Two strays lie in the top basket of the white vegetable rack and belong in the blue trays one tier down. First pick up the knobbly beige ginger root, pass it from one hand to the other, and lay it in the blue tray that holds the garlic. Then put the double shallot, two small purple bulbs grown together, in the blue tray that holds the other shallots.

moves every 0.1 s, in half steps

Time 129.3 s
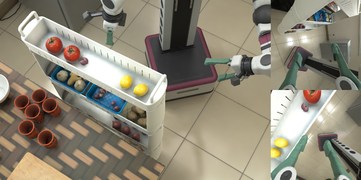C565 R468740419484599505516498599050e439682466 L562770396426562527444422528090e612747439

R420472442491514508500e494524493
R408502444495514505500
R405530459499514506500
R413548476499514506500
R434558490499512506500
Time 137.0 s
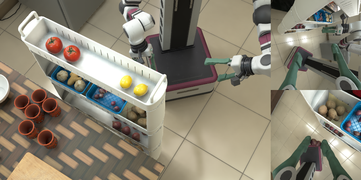C565 R501799412524590465405530512031e482780485 L562770396426562527444422528090e612747439

R459526509486480528500
R446526504484484530500
R430524499482488529500
R413520484476496524500
R400516471473504518500
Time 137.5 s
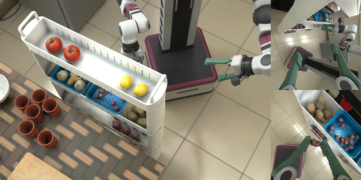C565 R484806412507588452400505496031e476777496 L562770396426562527444422528090e612747439

R400514456473508510500
R409516446478506505500
R429516444486504503500
R451514451492504502500
R475506471
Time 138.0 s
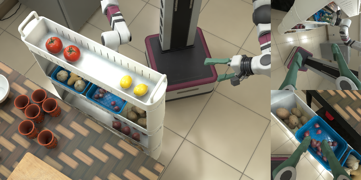C565 R462811398500579439400499499031e460768493 L562770396426562526444422528090e612747439

hold
hold
hold
R496516493
R493534485502498500500
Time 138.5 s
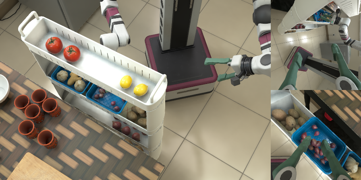C565 R461812397500579439400499500031e460768492 L562770396426562526444422528090e612747439

R493538485
R494534489502498500500
R494526493
R497520497
R500516498
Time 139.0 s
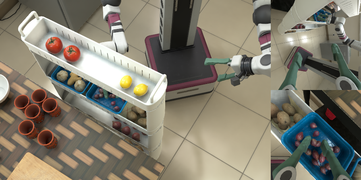C565 R460821394501580440400500498031e463771488 L562770396426562526444422528090e612747439

R500512498500500500514
hold
hold
hold
hold
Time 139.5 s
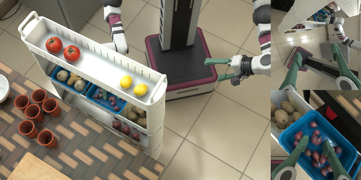C565 R460823393501580440400500498045e464771488 L562770396426562527444422528090e612747439

hold
hold
hold
R503472505
R507446515500500500540
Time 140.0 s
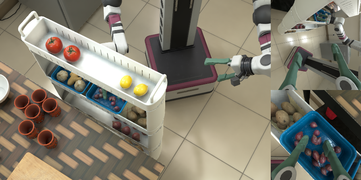C565 R460820394501580439400500498045e463770488 L562770396426562527444422528090e612747439

R523440540502500500540
R542448562502500500540
R552474581505506493540
R556506590507514484540
R554532591512516479540
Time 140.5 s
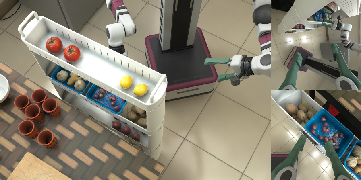C565 R470811411502581442400505503062e466770505 L562770396426562527444422528090e612747439

R552544589513518477538
R550536581511514477500
R549522565508510478500
R531512538505504487500
hold
